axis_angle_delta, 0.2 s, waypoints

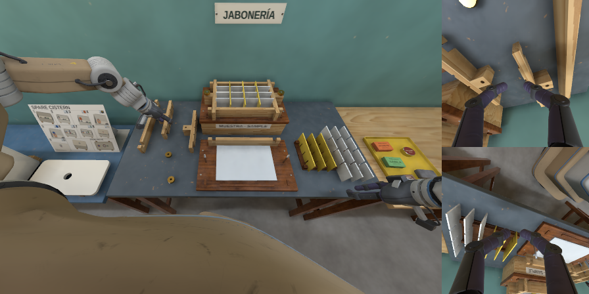R 330 -363 133, 28 19 -94, -58 82 0, 16, tips 0 -16 146, 0 16 147. L 475 392 92, 38 -5 -92, 11 99 -1, 27, tips 0 22 146, 0 -21 147. Base. Head 15 57. Camera 84 18 604, 52 14 -84, 26 -97 0

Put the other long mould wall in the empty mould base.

right position: 0.0 0.0 0.0; gripper: 1.6; thumb: 0.0 0.0 0.0; index: 0.0 0.0 0.0
left position: 0.4 5.0 -0.5; rotation: 0.05 0.02 1.00 9.0; gripper: 2.7; thumb: 0.0 0.1 0.0; index: 0.0 0.0 0.0
